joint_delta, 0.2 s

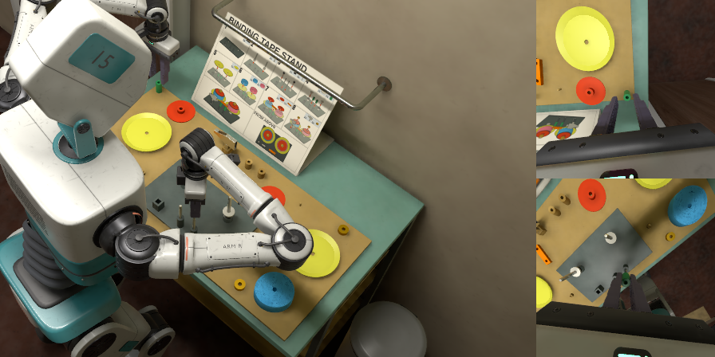R joints 86 37 -77 135 -84 100 138, 288 -117 156, 0 -1 -100, -64 -77 0, 18. L joints 106 54 -120 85 -79 74 -138, 507 363 83, 0 0 -100, -25 97 0, 36. Torso joints 329. Base. Camera -263 -817 1574, 44 38 -82, 76 -64 11

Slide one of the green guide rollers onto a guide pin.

R495498496502495497504498 L488499499493493487498500 B500500500
